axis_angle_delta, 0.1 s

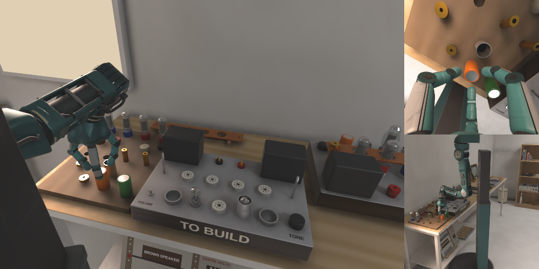R 284 -53 90, 0 0 -100, -34 -94 0, 45, tips 0 -31 152, 27 16 152, -27 15 152. Base. Camera -251 -203 497, 83 -19 -52, -21 -98 2

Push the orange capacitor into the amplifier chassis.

position: 0.0 0.0 -1.7; rotation: -0.35 -0.94 0.04 0.1; gripper: 4.3; thumb: 0.0 0.2 0.0; index: -0.2 -0.1 0.0; middle: 0.2 -0.1 0.0
base: 0.0 0.0 0.0
